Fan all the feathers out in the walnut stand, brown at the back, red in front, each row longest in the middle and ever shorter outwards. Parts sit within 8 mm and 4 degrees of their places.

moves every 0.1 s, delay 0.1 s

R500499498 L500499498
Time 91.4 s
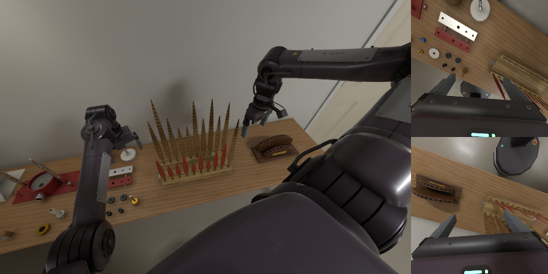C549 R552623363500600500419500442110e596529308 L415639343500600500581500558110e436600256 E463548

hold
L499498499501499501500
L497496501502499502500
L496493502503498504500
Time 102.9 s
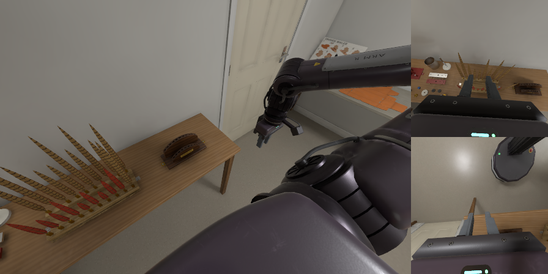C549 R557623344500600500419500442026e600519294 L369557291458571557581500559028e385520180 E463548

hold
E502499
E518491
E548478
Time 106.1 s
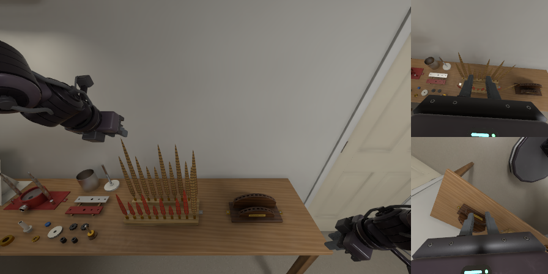C532 R600642310488594532427513433026e627542224 L432564354501571571600500499028e379527254 E500531

R474505533518476493500e505527511
R473504532518476492500
R473501532519477490500
R472500531519478488500
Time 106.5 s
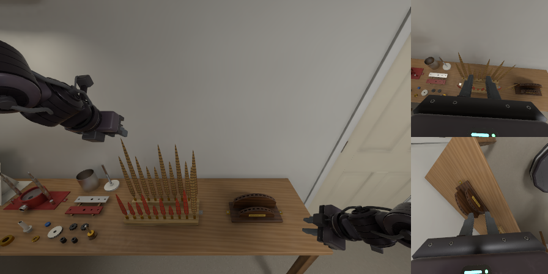C532 R589645325482585549458538418026e629553228 L432564353501571571600500499028e379527254 E500531

R470498531519479487500
R470497530519480485500
R470496528519482484500
R471495526518483483500e496528516
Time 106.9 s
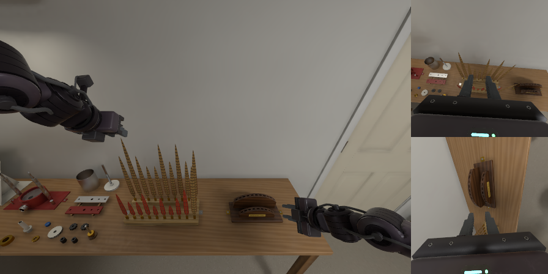C532 R577645339480573565494566425026e629566234 L432564353501571571600500499028e379527254 E500531

R471493524518485482500
R471492522517486481500
R472493518515488481500
R473492517514490481500
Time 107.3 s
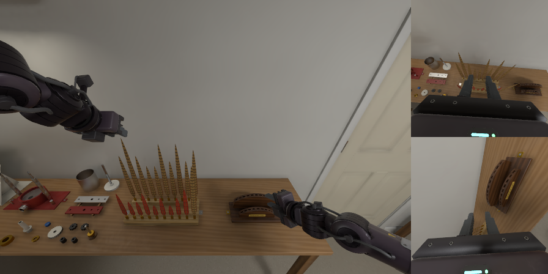C532 R564643351481560578530579447026e627578241 L432564353501571571600500499028e379527254 E500531

R474493515513491480500
R475493513511492479500
R475493510509493480500
R475493507508494480500
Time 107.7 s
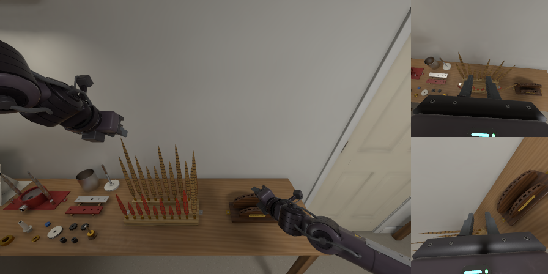C532 R553640358486550586560573467026e622589248 L432564353501571571600500499028e379527254 E500531

R477495505507494480500
R478495503505494481500e483519515
R478496502503495482500e482520514
R479497500502496483500e482517514
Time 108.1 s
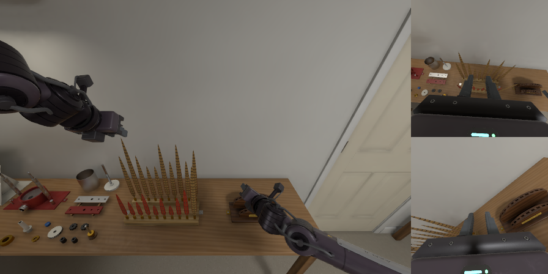C532 R543637361492545589581555480026e616597255 L432564353501571571600500499028e379527254 E500531

R480497498502496484500e483514514
R481497497501495484500e483513513
R482498496499495485500e483512512
R483499496499496487500e484511511
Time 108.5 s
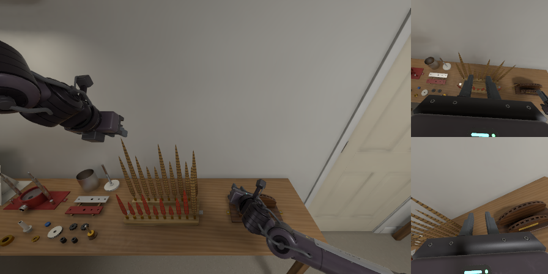C532 R534636361497545590593533487026e609603261 L432564353501571571600500499028e379527254 E500531

R484500495499496488500e485510510
R485499495499496489500e486509508
R487499495498496490500e487507507
R488500494498496492500e489506506
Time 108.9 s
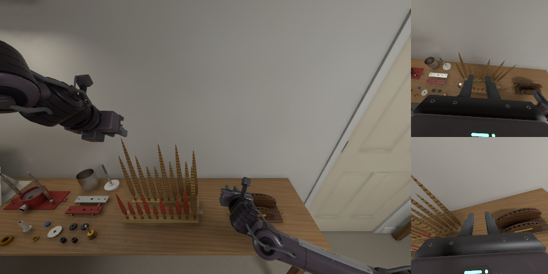C532 R526636360500547588599515492026e602607265 L432564353501571571600500499028e379527254 E500531

R490499494499497493500e490506505
R492499495499498494500e491505504
R494500496499498496500e493504503
R496500497499498497500e495503501
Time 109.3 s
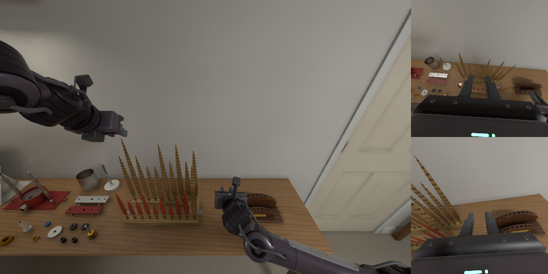C532 R522636358501549587600503497026e598609268 L432564353501571571600500499028e379527254 E500531

R498500498e496503500
R500499498e497502500
R500499498500500500500e498502500
Re498502500
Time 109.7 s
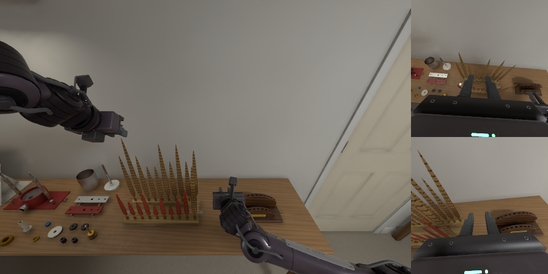C532 R520637358501550587600500498026e597609268 L432564353501571571600500499028e379527254 E500531

hold
hold
R501500498
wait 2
L501499499
R501499498 L501499500
hold
L502500500
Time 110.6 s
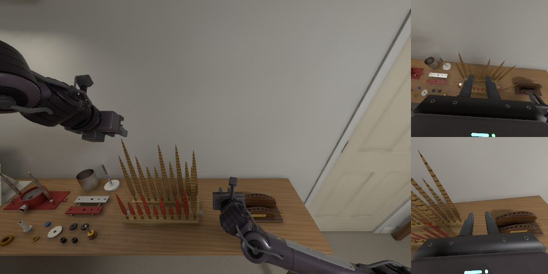C532 R520637358501550587600500498026e597609268 L432564354501571571600500499028e379527254 E500531

R501499498 L502500500
hold
L501499499500501500500
hold
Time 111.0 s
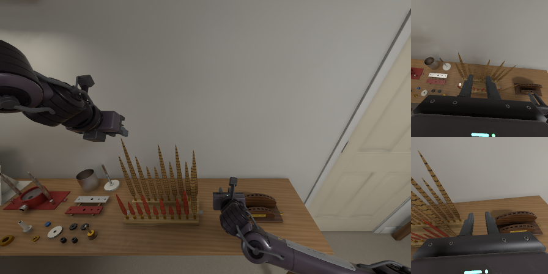C532 R521636357501550587600500498026e598609268 L432564354501571571600500499028e380527254 E500531

hold
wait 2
R501499498
R502499497 L503499499
hold
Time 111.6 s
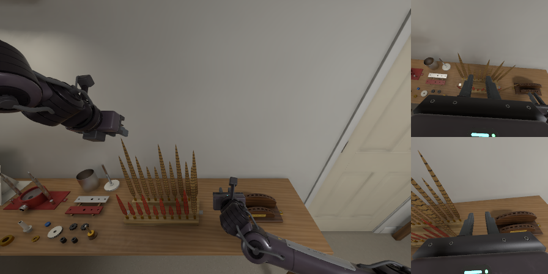C532 R521636357501550587600500498026e598609268 L432564354501571570600500498028e379527254 E500531

L502499498
hold
hold
hold
R500503498e498505500 L501503499e501503501
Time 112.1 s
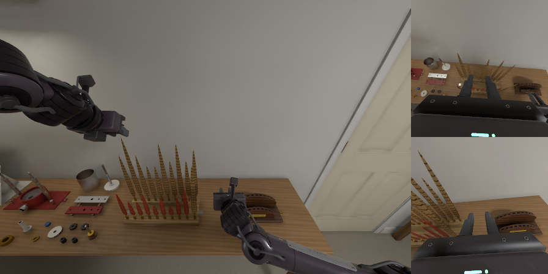C532 R521636357501550587600500498026e598609268 L433564354501571570600500498028e380527255 E500531

R500508498e498511500 L501508499e501509501
R501514499e498517500 L501514498e501515502
R501518499e499520500 L501518498e501519502
R500523499e498522500 L501523499e500522502
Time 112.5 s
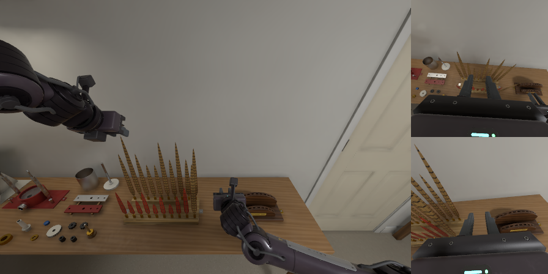C532 R521636357501550587600500498026e598609268 L433564354501571570600500498028e380527255 E500531

R500526499e498523500 L501526499e500523502
R500524498e498523499 L501523499e500522501
R501520498e499522499 L500519498e501520501
R501519498e499522499 L501518498e501519501
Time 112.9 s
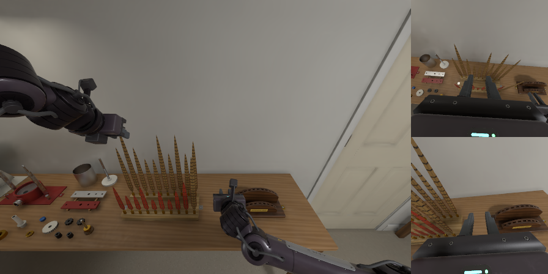C532 R521638357501550587600500498026e598609268 L433566354501571570600500498028e379528255 E500531

R501520498e498522500 L501520498e501520502
R500520499e498522500 L501520499e501520502
R500519499e498522500 L501518499e501520502
R500518499e499522500 L501518499e501520501
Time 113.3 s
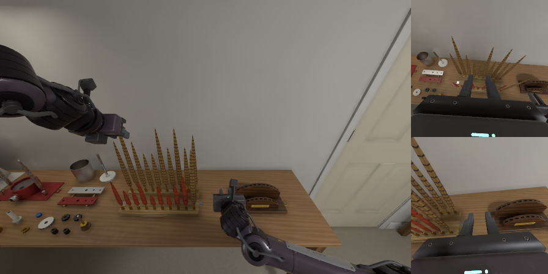C532 R521638357501550587600500498026e598609268 L433566354501571570600500498028e379528255 E500531

R501520498e499523499 L501521498e501521501
R501520499e499523499 L501520498e501521501
R501522499e498523499 L501521499e501521502
R500521499e498522500 L501520499e501520502
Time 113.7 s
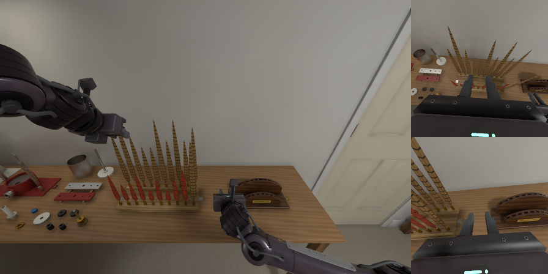C532 R521638357501550587600500498026e598609268 L433566354501571570600500498028e379528255 E500531

R500520498e498522500 L500519499e501520501
R500518498e499522500 L500518499e501520501
R501517498e499522499 L501517498e501519501
R501512499e499520499 L501512498e502516501
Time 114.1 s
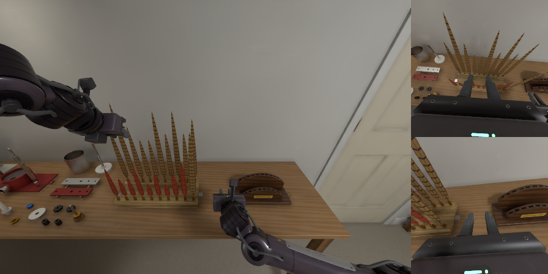C532 R521638357501550587600500498026e598609268 L433566354501571570600500498028e379528255 E500531

R501506499e499513500 L501506499e502509501
Re499505500 L501501499
hold
hold
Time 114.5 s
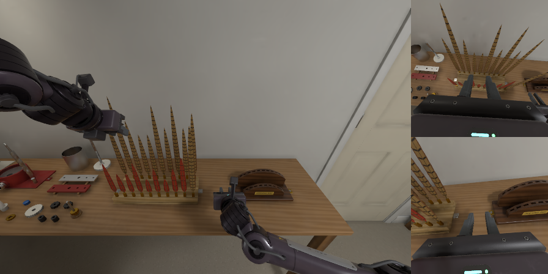C532 R521636357501550587600500498026e598609268 L433564354501571571600500498028e380527254 E500531

hold
hold
R492503498
R482507498
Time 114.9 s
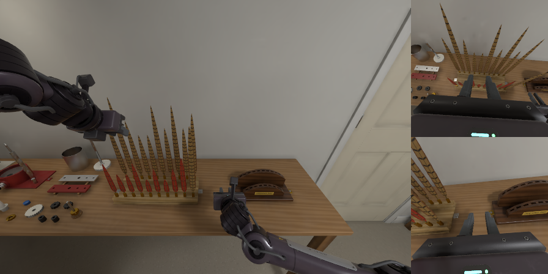C532 R521636357501550587600500498026e598609268 L433564354501571570600500498028e380527255 E500531

R469513498
R458517497
R451519496e454505524
R450520496e451508517
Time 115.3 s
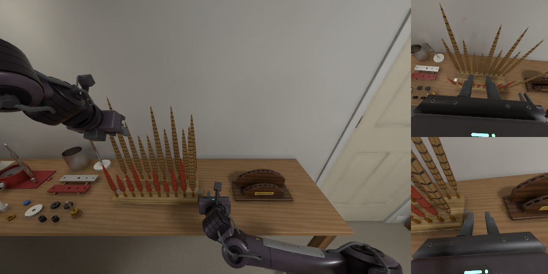C532 R505642357501550587600500498026e588608278 L433564354501571570600500498028e380527255 E500531

R455519498e455509510
R462516502e461510503 L502499498
R476512511
R490509518500499500500
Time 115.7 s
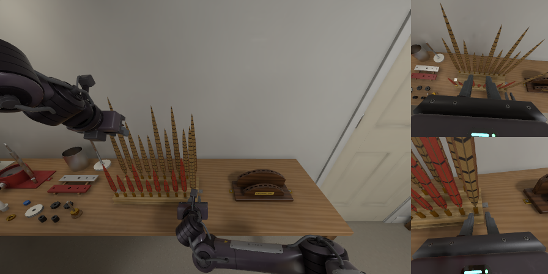C532 R487651358502550587600500498026e569612284 L433564354501571570600500498028e380527255 E500531

R499507520
R501504517
R501502508
R501499502500500500500
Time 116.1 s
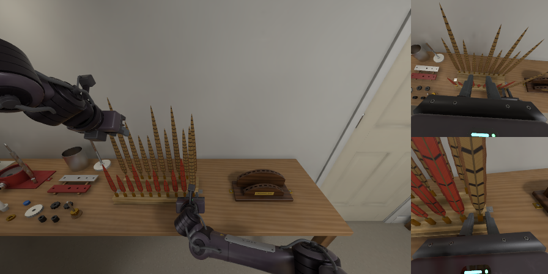C532 R486654366501550587600500499026e564614282 L433564354501571570600500498028e380526255 E500531

hold
hold
hold
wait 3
R502499499
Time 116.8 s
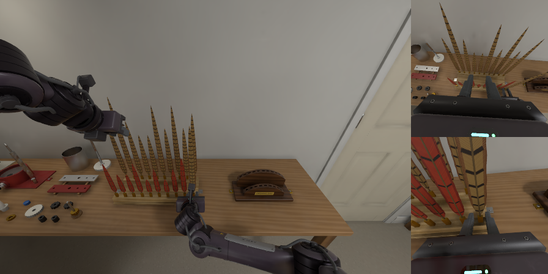C532 R486653366501550587600500499026e563615282 L433564354501571570600500498028e380527255 E500531

hold
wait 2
R500499499500500500481
hold
hold
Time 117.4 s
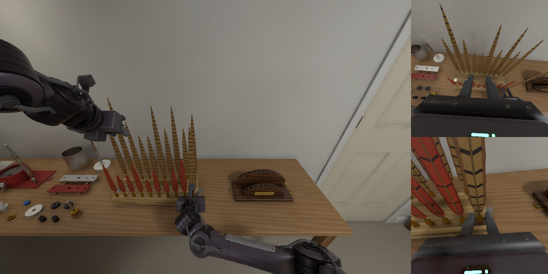C532 R486653366501550586600500499026e564615282 L433564354501571570600500498028e380527255 E500531

hold
hold
R500499499
R500495499 L500499499
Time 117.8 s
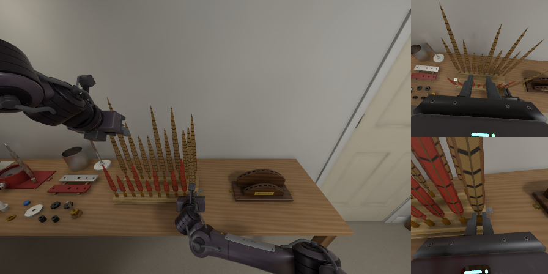C532 R486653367501550586600500499011e563615282 L433564354501571570600500498028e380527255 E500531

R500487499 L499500500
R500478498500500501504 L498501501
R500471497 L497502502
R501472490 L494503504
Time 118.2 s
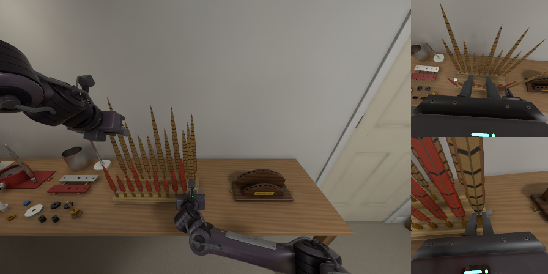C532 R486647366502550586600500498011e565612283 L432565355501571570600500498028e380527255 E500531

R502478478501500500500 L492504506
R508485475 L490505508
R518489484500500501500 L489506510
R532491496500500503500e528505487 L487508511
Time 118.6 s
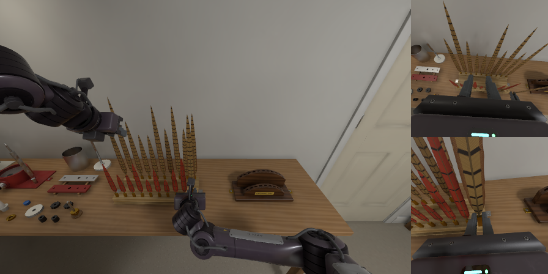C532 R487639359501550587600500499011e569608287 L429567358501571570600500498028e379529255 E500531

R543490505500501504500e535513475 L487508511
R550489510500501504500 L487507511e497510504
R551488512500500504500 L486507510e497512505
R550488513500500504500 L486507511501499500500
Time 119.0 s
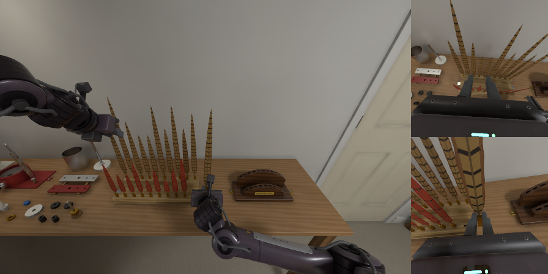C532 R504635360499550586600505498011e584612277 L422571363501571570600500498028e378532256 E500531

R551487513500500504500 L486507511
R552487513501500504500 L486508511
R552487513501500504500 L486508511
R552487513500500504500 L486508511500500500500
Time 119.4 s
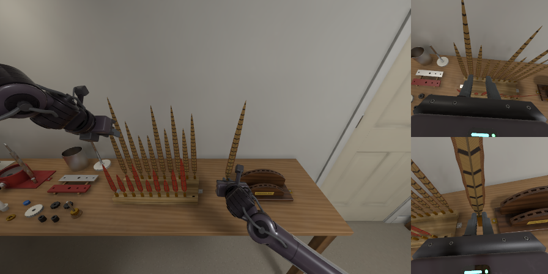C532 R525630366495550586599511499011e593619258 L416574369501571571600500499028e377535257 E500531

R552487513500500504500e496510479 L486507511
R552487513500501504500e495507487 L486507511
R552488512500501504500 L487507511
R552489512500500504500 L487508511
